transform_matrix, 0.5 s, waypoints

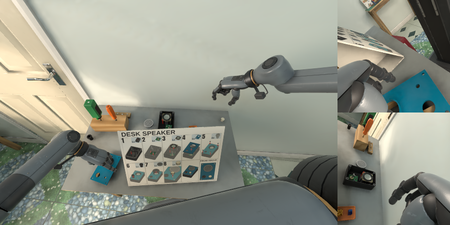R 486 -333 273, 1 -1 -100, 71 71 0, 33, tips 17 12 124, 27 80 125, 6 44 75, -13 40 66. L 379 249 40, -2 -2 -100, 38 92 -3, 70, tips 17 13 122, 29 -104 124, 6 -44 75, -13 -40 67. Base. Head -11 54. Camera 121 -15 759, 57 -12 -81, -20 -98 0
right matrix: -0.708 0.706 0.011 0.486 0.706 0.708 -0.005 -0.333 -0.011 0.004 -1.000 0.273; gripper: 0.033; thumb: 0.017 0.012 0.124; index: 0.027 0.080 0.125; middle: 0.006 0.044 0.075; ring: -0.013 0.040 0.066
left matrix: -0.925 0.380 -0.020 0.379 0.381 0.924 -0.020 0.249 0.011 -0.026 -1.000 0.040; gripper: 0.070; thumb: 0.017 0.013 0.122; index: 0.029 -0.104 0.124; middle: 0.006 -0.044 0.075; ring: -0.013 -0.040 0.067
base: 0.000 0.000 0.000
head: -0.200 0.948

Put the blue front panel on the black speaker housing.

right matrix: -0.708 0.706 0.010 0.486 0.706 0.708 -0.005 -0.333 -0.011 0.004 -1.000 0.273; thumb: 0.017 0.013 0.124; index: 0.026 0.080 0.125; ring: -0.013 0.041 0.067
left matrix: -0.925 0.381 -0.012 0.380 0.381 0.924 -0.022 0.249 0.003 -0.025 -1.000 0.026; thumb: 0.017 0.012 0.122; index: 0.028 -0.104 0.125
head: -0.198 0.947
